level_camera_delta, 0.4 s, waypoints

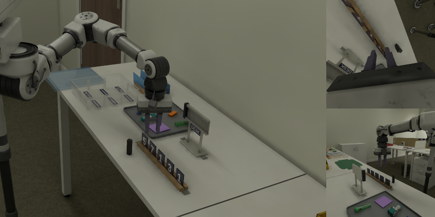R 12 714 1269, -1 100 1, -99 0 -17, 26. Camera 846, 3 45 89, 100 -7 0

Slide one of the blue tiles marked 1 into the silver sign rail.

R548546460500461498500
